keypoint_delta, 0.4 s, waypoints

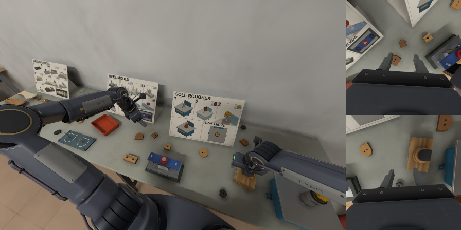R 308 576 233, 10 97 22, 93 0 -38, 52. L -172 533 481, 31 94 15, 45 0 -89, 58. Base. Camera 711, 0 71 71, 100 0 0

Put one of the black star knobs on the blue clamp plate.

R453534457481507453484508460 B500500500
